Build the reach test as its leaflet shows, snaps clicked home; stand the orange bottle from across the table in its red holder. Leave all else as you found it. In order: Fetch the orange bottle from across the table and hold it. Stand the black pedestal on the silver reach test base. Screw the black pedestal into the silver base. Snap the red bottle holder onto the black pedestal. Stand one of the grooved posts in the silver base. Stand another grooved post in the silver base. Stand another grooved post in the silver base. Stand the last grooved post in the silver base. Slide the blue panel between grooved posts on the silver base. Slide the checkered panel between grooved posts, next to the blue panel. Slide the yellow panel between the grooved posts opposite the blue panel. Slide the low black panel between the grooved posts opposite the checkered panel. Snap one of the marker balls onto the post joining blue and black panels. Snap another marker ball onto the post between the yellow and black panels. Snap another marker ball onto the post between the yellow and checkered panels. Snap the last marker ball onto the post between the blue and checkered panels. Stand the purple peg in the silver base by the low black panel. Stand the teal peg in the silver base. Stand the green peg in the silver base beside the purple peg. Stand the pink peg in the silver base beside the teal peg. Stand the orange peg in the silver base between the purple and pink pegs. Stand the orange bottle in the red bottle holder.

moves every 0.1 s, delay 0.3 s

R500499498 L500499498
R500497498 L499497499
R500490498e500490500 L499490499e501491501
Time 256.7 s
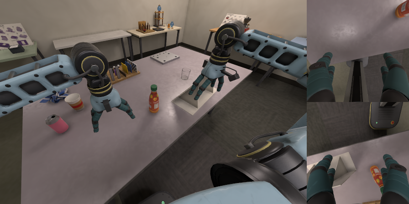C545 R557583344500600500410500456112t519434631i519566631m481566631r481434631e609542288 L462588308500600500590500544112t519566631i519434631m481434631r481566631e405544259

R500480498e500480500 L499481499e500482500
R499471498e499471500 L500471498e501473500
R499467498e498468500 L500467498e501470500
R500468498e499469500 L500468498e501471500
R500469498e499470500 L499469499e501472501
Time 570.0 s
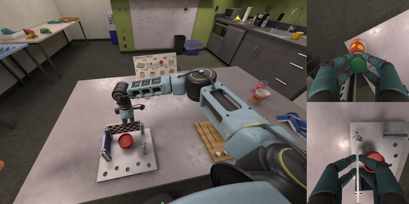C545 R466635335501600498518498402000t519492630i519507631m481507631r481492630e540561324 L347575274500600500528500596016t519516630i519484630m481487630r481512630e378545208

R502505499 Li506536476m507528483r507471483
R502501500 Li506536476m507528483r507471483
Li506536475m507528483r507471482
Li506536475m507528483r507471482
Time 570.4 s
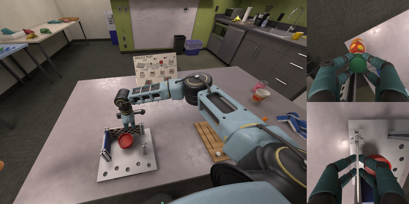C545 R466643335500600498518498402000t519492630i519507631m481507631r481492630e539565323 L347575274500600500528500596016t519516630i519484630m481487630r481512630e378545208

Li506536476m507528483r507471483
Rt500511495i500481489m500482490r500519489 Li506536476m507528483r507471483
Rt500505498i500492496m500492496r500508496 Li506536476m507528483r507471483
Rt500499500i500501500m500501500r500499500 Li506536476m507528483r507471483
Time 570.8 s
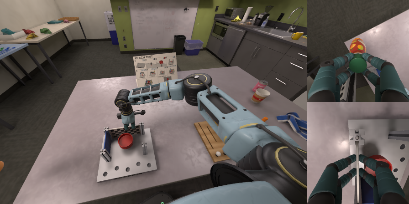C545 R466644335500600498518498402000t519492630i519507631m481507631r481492630e539565323 L347575274500600500528500596016t519516630i519484630m481487630r481512630e378545208

R502498499t500497500i500503500m500503500r500497500 Li506536476m507528483r507471483
R502497499t500496500i500504500m500504500r500496500 Li506536476m507528483r507471483
R502491499501500500500t500494500i500507500m500507500r500495500 Li506536475m507528483r507471482
R502483499t500496501 Li506536475m507528483r507471482
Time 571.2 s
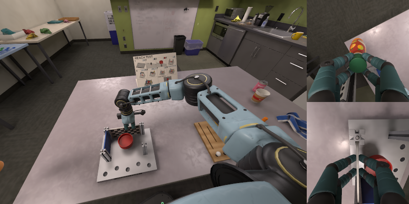C545 R466644335500600498518499402002t519490630i519509631m481509631r481490630e539565323 L347575274500600500528500596016t519516630i519484630m481487630r481512630e378545208

R508471499502498500500 Li506536476m507528483r507471483
R517463500501495500500 Li506536476m507528483r507471483
R534461500501489500500r500499501 Li506536476m507528483r507471483
R552464501500484500500 Li506536476m507528483r507471483
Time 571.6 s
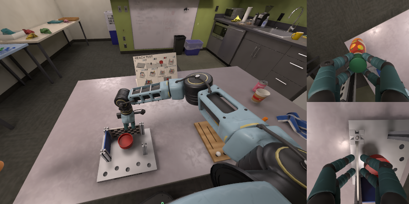C545 R467642335500600499518499402013t519485630i519514631m481514631r481486630e540564323 L347575274500600500528500596016t519516630i519484630m481487630r481512630e378545208

R566472502499479500500 Li506536476m507528483r507471483
R575480502499477500500 Li506536475m507528483r507471482
R579489501499475499500 Li506536475m507528483r507471482
R581494501499475499500e570496481 Li506536476m507528483r507471483
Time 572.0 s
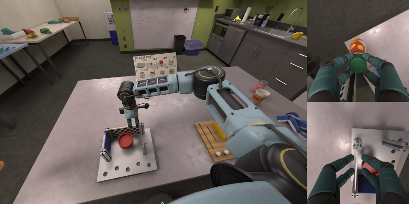C545 R477629335500600501529501404016t519484631i519516631m481516631r481484631e555557325 L347575274500600500528500596016t519516630i519484630m481487630r481512630e378545208

R581498501499474499500e568497475 Li506536476m507528483r507471483
R581500502499474499500 Li506536476m507528483r507471483
R581502501499474499500 Li506536476m507528483r507471483
R581502501500474499500 Li506536476m507528483r507471483
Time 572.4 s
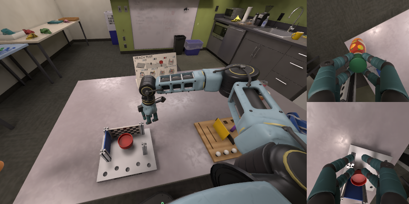C545 R500626336499600501553501415016t519484631i519516631m481516631r481484631e577556320 L346575274500600500528500596016t519516630i519484630m481487630r481512630e378545208

R582502501500474499500 Li506536475m507528483r507471483
R582502501500474499500 Li506536475m507528483r507471482
R582502501499474499500 Li506536476m507528483r507471483
R582503501499474499500 Li506536476m507528483r507471483
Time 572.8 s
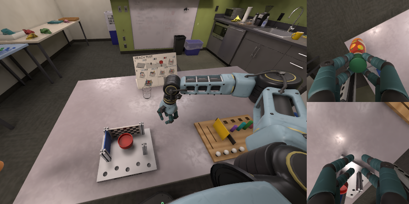C545 R521626337499600500571501430016t519484631i519516631m481516631r481484631e592556311 L346575274500600500528500596016t519516630i519484630m481487630r481512630e378545208

R582503502500475499500 Li506536476m507528483r507471483
R582503502500475499500 Li506536475m507528483r507471483
R582503502500475499500e521508451 Li506536475m507528483r507471482
R582503501500474499500e517508454 Li506536476m507528483r507471483
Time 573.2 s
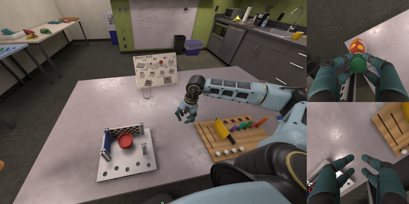C545 R548626338499600500589501455016t519484631i519516631m481516631r481484631e610560291 L346575274500600500528500596016t519516630i519484630m481487630r481512630e377545208

R581505501500474499500e513506459 Li506536476m507528483r507471483
R581508500500474499500e509506465 Li506536476m507528483r507471483
R579511501500475499500e506504473 Li506536476m507528483r507471483
R576515501500476499500e504503479 Li506536475m507528483r507471483
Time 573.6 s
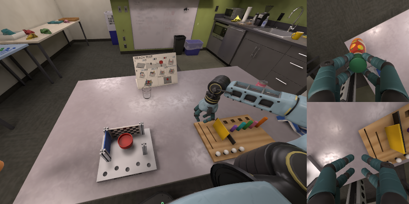C545 R572627340499600500598501480016t519484631i519516631m481516631r481484631e617562275 L346575274500600500528500596016t519516630i519484630m481487630r481512630e377545209

R565522501500480499500 Li506536475m507528483r507471482
R551528500500484499500 Li506536476m507528483r507471483
R533528499500490499500 Li506536476m507528483r507471483
R519525499 Li506536476m507528483r507471483
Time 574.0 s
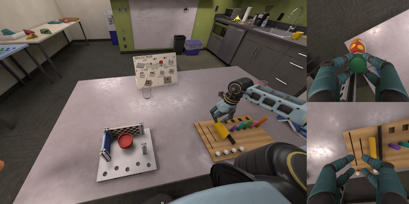C545 R595631341499600500600501507016t519484631i519516631m481516631r481484631e618563268 L346575274500600500528500596016t519516630i519484630m481487630r481512630e377545209

R508518499 Li506536476m507528483r507471483
R503511499 Li506536475m507528483r507471482
R501506499 Li506536475m507528483r507471483
Li506536476m507528483r507471483
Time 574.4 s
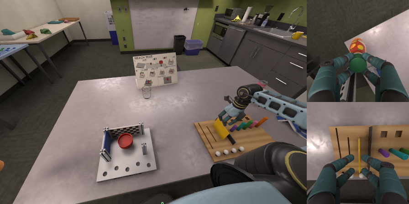C545 R605638341499600499598501517016t519484631i519516631m481516631r481484631e618563268 L346575274500600500528500596016t519516630i519484630m481487630r481512630e377545209

R501501499 Li506536476m507528483r507471483
Li506536476m507528483r507471483
Li506536476m507528483r507471483
Li506536475m507528483r507471482
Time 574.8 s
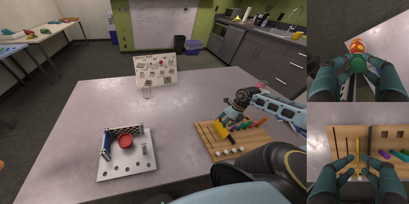C545 R606641341500600500598500518016t519484631i519516631m481516631r481484631e618563269 L346575274500600500528500596016t519516630i519484630m481487630r481512630e377545209

Li506536475m507528483r507471482
Li506536476m507528483r507471483
Li506536476m507528483r507471483
R500500499 Li506536476m507528483r507471483
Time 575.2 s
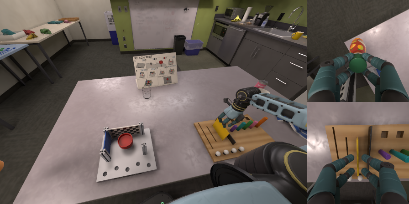C545 R606641341500600500598500518016t519484631i519516631m481516631r481484631e618563269 L346575274500600500528500596016t519516630i519484630m481487630r481512630e377545209

Li506536475m507528483r507471483
Li506536475m507528483r507471483
R500500499 Li506536476m507528483r507471483
Li506536476m507528483r507471483
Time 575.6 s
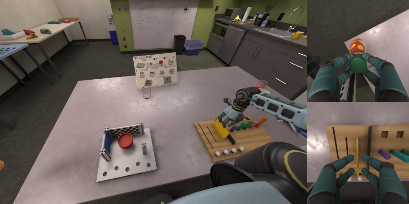C545 R606641341500600500598500518016t519484631i519516631m481516631r481484631e618563269 L346575274500600500528500596016t519516630i519484630m481487630r481512630e377545209

Li506536476m507528483r507471483
Li506536476m507528483r507471483
R501503499 Li506536475m507528483r507471482
R501513499 Li506536475m507528483r507471482
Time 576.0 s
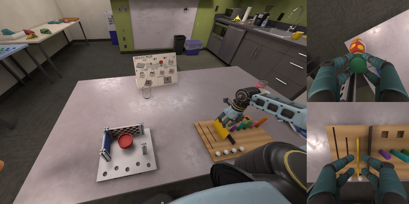C545 R606641341500600500598500518016t519484631i519516631m481516631r481484631e618563269 L346575274500600500528500596016t519516630i519484630m481487630r481512630e377545209

R501521499501500501500 Li506536476m507528483r507471483
R501522499 Li506536476m507528483r507471483
R501517499 Li506536476m507528483r507471483
R501510499 Li506536476m507528483r507471483
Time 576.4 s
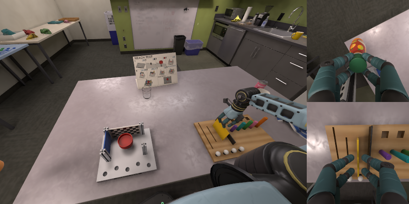C545 R606642341500600500598500518016t519484631i519516631m481516631r481484631e618563269 L346575274500600500528500596016t519516630i519484630m481487630r481512630e377545209

Li506536475m507528483r507471483
Li506536475m507528483r507471483
Li506536476m507528483r507471483
Li506536476m507528483r507471483
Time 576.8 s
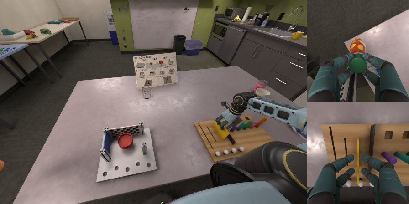C545 R606649341499600500598501518016t519484631i519516631m481516631r481484631e618563271 L346575274500600500528500596016t519516630i519484630m481487630r481512630e377545209

Li506536476m507528483r507471483
Rt500505500i500495500m500495500r500506500 Li506536475m507528483r507471482
Li506536475m507528483r507471482
Rt500505500i500495500m500495500r500506500 Li506536476m507528483r507471483
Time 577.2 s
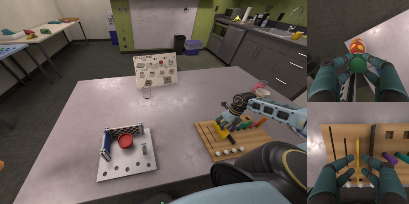C545 R606649341499600500598501518016t519484631i519516631m481516631r481484631e618563271 L346575274500600500528500596016t519516630i519484630m481487630r481512630e377545209

Rt500505500i500495500m500495500r500506500 Li506536476m507528483r507471483
Rt500505500i500495500m500495500r500506500 Li506536476m507528483r507471483
Rt500505500i500495500m500495500 Li506536476m507528483r507471483
Rt500505498i500492497m500492497r500508496 Li506536476m507528483r507471483
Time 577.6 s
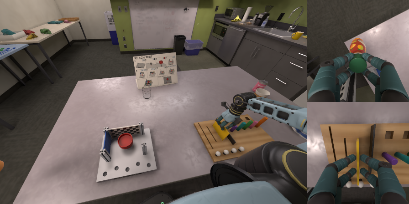C545 R606649341499600500598501518006t519489631i519512631m481512631r481489631e618563271 L346575274500600500528500596016t519516630i519484630m481487630r481512630e377545209

Rt500510494i500483491m500484491r500517490 Li506536475m507528483r507471482
Rt500515491i500476485m500476485r500524485 Li506536475m507528483r507471482
Ri500477486 Li506536476m507528483r507471483
R500496499m500478487e500503499 Li506536476m507528483r507471483
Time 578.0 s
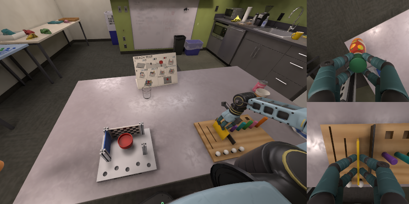C545 R606649341499600500598501518001t519492632i519510632m481510632r481492632e618563271 L346575274500600500528500596016t519516630i519484630m481487630r481512630e377545209

R500487499e501503495 Li506536476m507528483r507471483
R498476498e501503493 Li506536475m507528483r507471483
R492465498e502502489 Li506536475m507528483r507471483
R481458496 Li506536476m507528483r507471483
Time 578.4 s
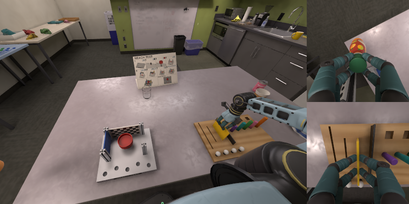C545 R606649341499600500598501518000t519493630i519508631m481508631r481493631e618563271 L346575274500600500528500596016t519516630i519484630m481487630r481512630e377545209

R465456494 Li506536476m507528483r507471483
R450458491 Li506536476m507528483r507471483
R439462490 Li506536475m507528483r507471482
R432467489e497498516 Li506536475m507528483r507471482
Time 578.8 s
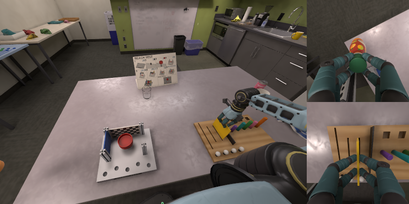C545 R602638340499600501598501518000t519493630i519508631m481508631r481493631e618564267 L346575274500600500528500596016t519516630i519484630m481487630r481512630e377545209

R429472488499499500500e495498524 Li506536476m507528483r507471483
R427476488e493499530 Li506536476m507528483r507471483
R427478487 Li506536476m507528483r507471483
R426479488 Li506536476m507528483r507471483
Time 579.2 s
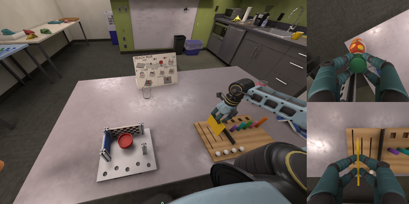C545 R587628338500600501598500518000t519493630i519508631m481508631r481493631e618563268 L346575274500600500528500596016t519516630i519484630m481487630r481512630e377545209

R426480487 Li506536476m507528483r507471483
R425481487 Li506536475m507528483r507471483
R425481487 Li506536475m507528483r507471483
R425481486 Li506536476m507528483r507471483
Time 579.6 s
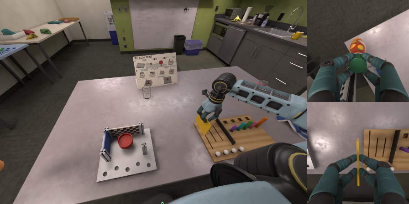C545 R565621335500600501598499518000t519493630i519508631m481508631r481493631e616562278 L346575274500600500528500596016t519516630i519484630m481487630r481512630e377545209

R425481487 Li506536476m507528483r507471483
R425481487 Li506536476m507528483r507471483
R424482487e445481553 Li506536475m507528483r507471482
R424483486 Li506536475m507528483r507471482
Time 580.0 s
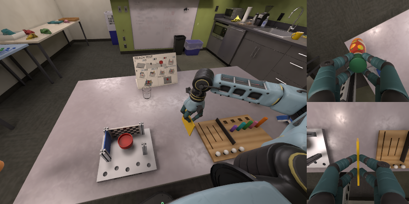C545 R542615331501600500598499519000t519493630i519508631m481508631r481493631e609558293 L346575274500600500528500596016t519516630i519484630m481487630r481512630e377545208

R424484486 Li506536476m507528483r507471483
R425486486 Li506536476m507528483r507471483
R425490486 Li506536476m507528483r507471483
R431497487 Li506536476m507528483r507471483
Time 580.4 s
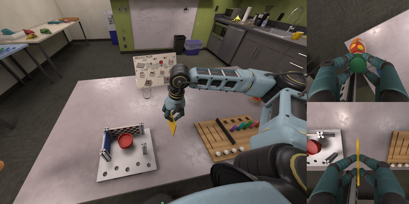C545 R519609328501600500598499519000t519493630i519508631m481508631r481493631e593553310 L346575274500600500528500596016t519516630i519484630m481487630r481512630e377545208

R442508489 Li506536476m507528483r507471483
R457517492e456501511 Li506536475m507528483r507471482
R475520494 Li506536475m507528483r507471482
R488518496 Li506536476m507528483r507471483
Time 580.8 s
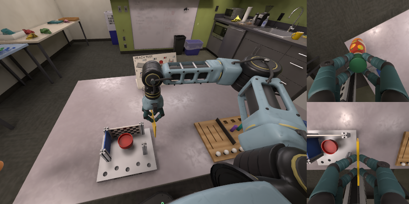C545 R496606324501600500598499519000t519493630i519508631m481508631r481493631e573549321 L346574274500600500528500596016t519516630i519484630m481487630r481512630e378545208

R497513498 Li506536476m507528483r507471483
R500509499 Li506536476m507528483r507471483
Li506536476m507528483r507471483
Li506536475m507528483r507471483
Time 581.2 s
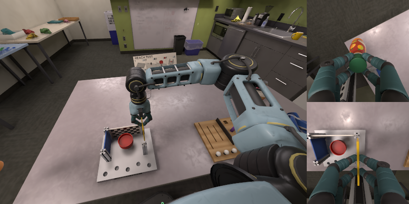C545 R485611322501600500598499519000t519493630i519508631m481508631r481493631e562549323 L346575274500600500528500596016t519516630i519484630m481487630r481512630e378545208

Li506536475m507528483r507471483
Rt500513493r500522487 Li506536476m507528483r507471483
R502499499 Li506536476m507528483r507471483
Li506536476m507528483r507471483
